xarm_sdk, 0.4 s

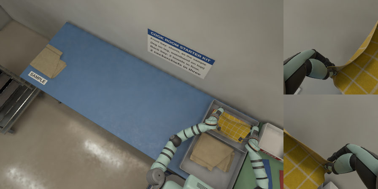R 790 -206 173, 51 1 -86, 86 5 51, 0, tips 15 39 103, 18 45 106, 4 32 102. L 786 54 175, 51 1 -86, -85 16 -50, 0, tips 13 -39 104, 19 -42 105, 4 -36 104. Base. Camera 124 308 1707, 28 20 -94, 53 -85 -2
right.set_servo_cartesian([789.8, -206.3, 173.3, 149.6, 1.1, 92.7])
right.set_gripper_position(0)
right.move_thumb(15.2, 39.1, 103.4)
right.move_index(18.3, 45.0, 106.3)
right.move_middle(4.2, 31.9, 101.6)
left.set_servo_cartesian([785.9, 54.0, 174.9, -149.7, 5.1, -97.7])
left.set_gripper_position(0)
left.move_thumb(13.3, -38.7, 103.8)
left.move_index(19.2, -42.1, 105.5)
left.move_middle(3.7, -35.7, 103.9)
base.move(0.0, 0.0, 0.0)

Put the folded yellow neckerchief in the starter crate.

right.set_servo_cartesian([809.6, -206.2, 155.6, 148.5, 1.0, 92.7])
right.move_thumb(17.4, 69.3, 84.3)
right.move_index(15.3, 19.3, 92.2)
right.move_middle(5.1, 26.3, 97.7)
left.set_servo_cartesian([805.9, 54.1, 157.2, -148.5, 5.5, -97.6])
left.move_thumb(18.3, -70.8, 82.8)
left.move_index(14.3, -17.0, 90.5)
left.move_middle(5.3, -26.0, 97.3)
